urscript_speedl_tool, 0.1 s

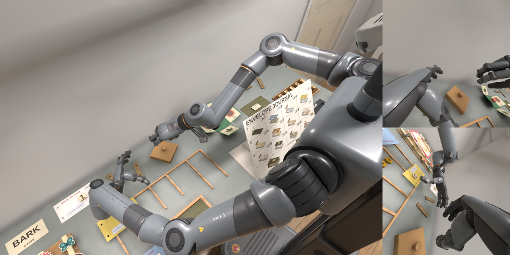R -128 790 591, -33 89 33, -89 -18 -41, 46, tips 16 16 124, 26 78 125, 6 78 125, -13 40 66. L -223 856 501, 74 43 51, 58 -4 -81, 96, tips 17 37 106, 32 -130 106, 6 -131 107, -20 -130 104. Base. Camera 964, -1 77 64, 100 2 0

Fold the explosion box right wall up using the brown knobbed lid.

speedl(in_tool([0.044, -0.055, 0.072, 0.57, 0.59, 1.20]), a=5) # right
rq_move(134) # right
set_thumb([0.000, 0.000, 0.000]) # right
set_index([0.000, 0.000, 0.000]) # right
set_middle([0.000, 0.000, 0.000]) # right
set_ring([0.000, 0.000, 0.000]) # right
speedl(in_tool([0.000, 0.000, 0.000, 0.00, 0.00, 0.00]), a=5) # left
rq_move(0) # left
set_thumb([0.000, 0.000, 0.000]) # left
set_index([0.000, 0.000, 0.000]) # left
set_middle([0.000, 0.000, 0.000]) # left
set_ring([0.000, 0.000, 0.000]) # left
set_base([0.000, 0.000, 0.00])
